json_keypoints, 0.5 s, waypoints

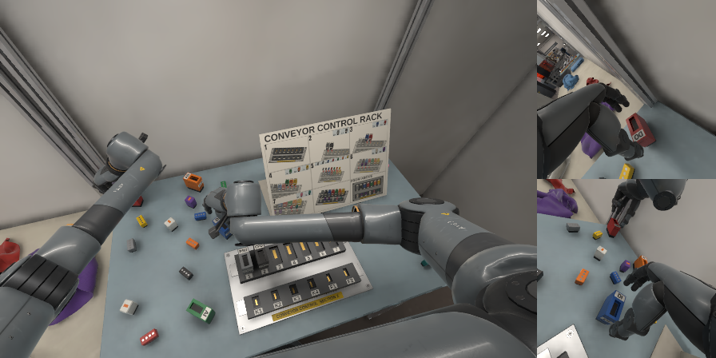R 495 48 970, 0 -1 -100, 83 55 -1, 77, tips 17 0 123, 28 93 125, 6 94 124, -13 40 67. L 661 345 972, 0 1 -100, -21 -98 -1, 76, tips 17 -1 123, 28 -93 125, 6 -94 125, -13 -40 66. Base. Camera 124 -15 1598, 61 -12 -79, -20 -98 0
{"right": {"points": [494.8, 48.9, 1089.6, 454.3, 21.3, 969.8, 534.9, 74.7, 969.3], "thumb": [16.6, 0.0, 123.2], "index": [27.8, 92.9, 124.9], "middle": [5.6, 93.5, 124.4], "ring": [-13.1, 40.3, 66.7]}, "left": {"points": [660.5, 344.1, 1092.3, 650.8, 298.2, 971.9, 670.9, 392.0, 972.7], "thumb": [16.5, -0.7, 123.4], "index": [27.8, -92.9, 124.7], "middle": [5.6, -93.5, 124.7], "ring": [-13.1, -40.3, 66.4]}, "base": [0.0, 0.0, 0.000]}

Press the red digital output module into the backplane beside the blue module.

{"right": {"points": [490.6, 53.5, 1054.4, 458.4, 29.8, 934.4, 524.4, 75.0, 934.4], "thumb": [16.6, 10.5, 123.3], "index": [27.5, 86.2, 124.9], "middle": [5.6, 85.0, 124.4], "ring": [-13.3, 40.5, 66.1]}, "left": {"points": [660.6, 344.1, 1092.2, 650.9, 298.2, 971.8, 670.9, 391.8, 972.6], "thumb": [16.4, -0.8, 123.4], "index": [28.0, -92.6, 124.8], "middle": [5.6, -93.7, 124.7], "ring": [-13.3, -40.5, 66.3]}, "base": [0.2, 0.0, 0.000]}
